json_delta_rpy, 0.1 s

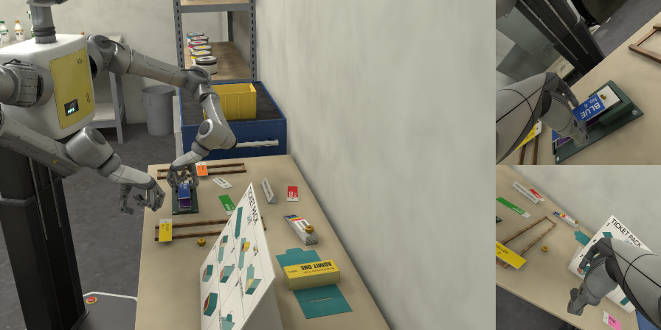R 474 -329 192, 3 -1 -100, 94 35 2, 28, tips 15 20 122, 17 82 123, 7 47 80, -11 43 71. L 423 110 41, 2 -10 -100, 93 37 -2, 19, tips 16 -26 122, 17 -74 124, 7 -48 68, -11 -47 60. Base. Camera 1030 -1451 856, -21 89 -40, 98 22 -2

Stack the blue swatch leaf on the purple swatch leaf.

{"left": {"position": {"x": 0.3, "y": 0.7, "z": -3.5}, "rotation": {"roll": -0.9, "pitch": -0.5, "yaw": 0.0}, "grip": 0.04}}
